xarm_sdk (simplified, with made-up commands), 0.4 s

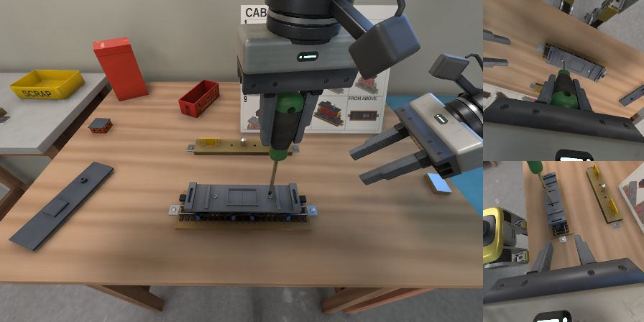R 340 -202 132, 3 71 -71, 100 -5 0, 43. L 328 -53 209, 0 1 -100, -14 99 1, 32. Base. Head 0 48. Camera 119 0 386, 67 0 -74, 0 -100 0
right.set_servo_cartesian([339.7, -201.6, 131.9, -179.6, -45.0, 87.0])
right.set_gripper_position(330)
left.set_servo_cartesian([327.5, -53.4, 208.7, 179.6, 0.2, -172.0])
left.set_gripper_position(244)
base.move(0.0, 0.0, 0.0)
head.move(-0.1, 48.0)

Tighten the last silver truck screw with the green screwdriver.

right.set_servo_cartesian([339.8, -201.4, 132.0, -179.6, -45.0, 87.0])
left.set_servo_cartesian([326.4, -53.2, 210.0, 179.9, 0.1, -117.3])
left.set_gripper_position(169)
base.move(-0.2, 0.0, 0.0)
